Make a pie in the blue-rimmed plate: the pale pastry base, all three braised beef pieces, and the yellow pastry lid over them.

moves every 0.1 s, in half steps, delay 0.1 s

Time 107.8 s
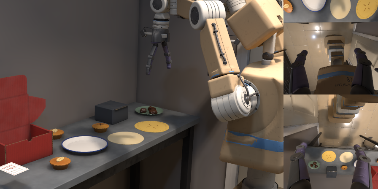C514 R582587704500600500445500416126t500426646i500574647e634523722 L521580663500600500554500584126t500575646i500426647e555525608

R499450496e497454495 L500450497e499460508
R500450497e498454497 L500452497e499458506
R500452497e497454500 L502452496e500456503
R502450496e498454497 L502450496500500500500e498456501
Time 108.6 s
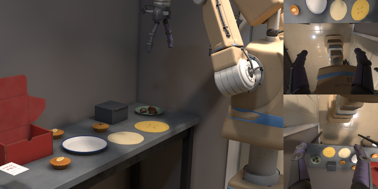C514 R582567704500600500445500416126t500426646i500574647e634503721 L521559663500600500554500584126t500575646i500426647e555506608

R502458496e496458501 L502454496e498458501
R500452497e496456498 L502450496e498458501
R500452497e496456498 L502452496e500456503
R502458496e497458502 L502456496e497458502
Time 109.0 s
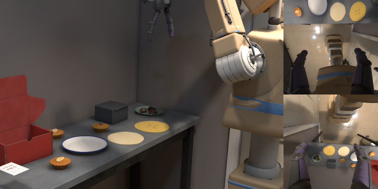C514 R582559704500600500445500416126t500426646i500574647e634494721 L521550663499600501554500584126t500575646i500426647e556496607

R502466496e496462508 L501464494e496458501
R500478497e495474506 L501476494e496472501
Re495490503
hold
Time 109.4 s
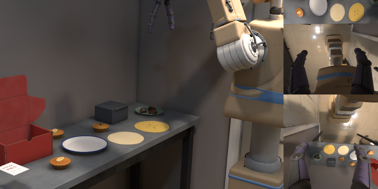C514 R582554705500600500445500416126t500426646i500574647e633488722 L521545663499600500555500584126t500575646i500426647e555490607

hold
hold
hold
R501496494
B504502503
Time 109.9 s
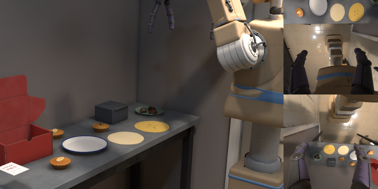C514 R582554704500600500445500416126t500426646i500574647e633488722 L521545663499600501554500584126t500575646i500426647e555490607

B511506507
B518511512
R493498497 B524515517
B530519522
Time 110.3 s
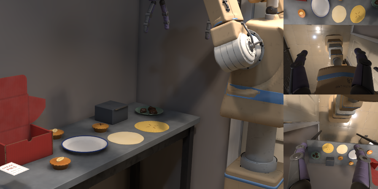C514 R572554704500600500448500415126t500426646i500574647e622488723 L513545661499600500552500586126t500575646i500426647e548490606

B536522526
B540524528
B543526530
B545528532
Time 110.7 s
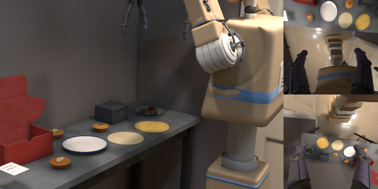C514 R547554700500600500455500411126t500426646i500574647e596488724 L492545653499600500545500589126t500575646i500426647e531490601

B545528533
B544527532
B542526530
B540525528
